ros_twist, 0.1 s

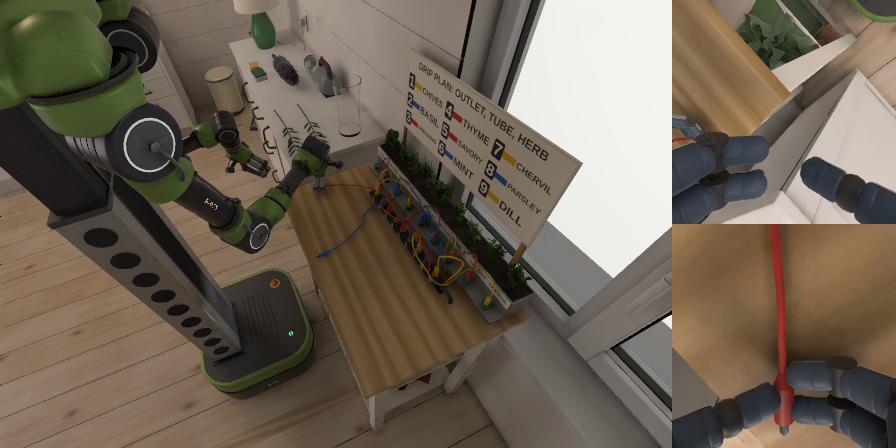R 458 134 767, -7 3 -100, -44 -90 0, 3, tips 0 -11 126, 12 10 129, -12 10 130. L 270 212 841, 44 -21 -87, -52 73 -44, 18, tips 0 18 129, 12 -17 130, -12 -17 130. Base. Camera 244 -739 1608, 18 62 -77, 92 -38 -9

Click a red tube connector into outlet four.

right_twist: {linear: {x: 0.000, y: 0.000, z: 0.067}, angular: {x: 0.00, y: 0.00, z: 0.00}}
right_gripper: {position: 0.000}
right_thumb: {thumb_x: 0.000, thumb_y: 0.000, thumb_z: 0.000}
right_index: {index_x: 0.000, index_y: 0.000, index_z: 0.000}
right_middle: {middle_x: 0.000, middle_y: 0.000, middle_z: 0.000}
left_twist: {linear: {x: 0.000, y: 0.000, z: 0.000}, angular: {x: 0.00, y: 0.00, z: 0.00}}
left_gripper: {position: 0.018}
left_thumb: {thumb_x: 0.000, thumb_y: 0.000, thumb_z: 0.000}
left_index: {index_x: 0.000, index_y: 0.000, index_z: 0.000}
left_middle: {middle_x: 0.000, middle_y: 0.000, middle_z: 0.000}
cmd_vel: {linear: {x: 0.000, y: 0.000}, angular: {z: 0.00}}
